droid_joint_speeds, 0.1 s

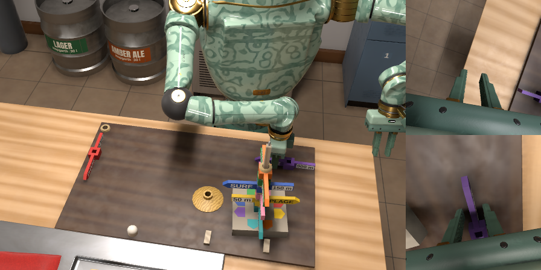R joints 81 14 -93 101 -143 105 -19, 410 0 813, 0 0 -100, -97 26 0, 34. L joints 108 65 -107 122 93 -79 76, 491 280 916, 34 -5 -94, -14 -99 0, 24. Torso joints 273. Base. Camera 1270 -294 1890, -67 6 -74, 9 100 -1

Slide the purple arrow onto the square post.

[-0.03, 0.00, -0.02, 0.00, -0.02, -0.02, 0.02, 0.69, 0.00, 0.00, 0.00, 0.00, 0.00, 0.00, 0.00, 0.78, 0.000, 0.000, 0.000, 0.00]
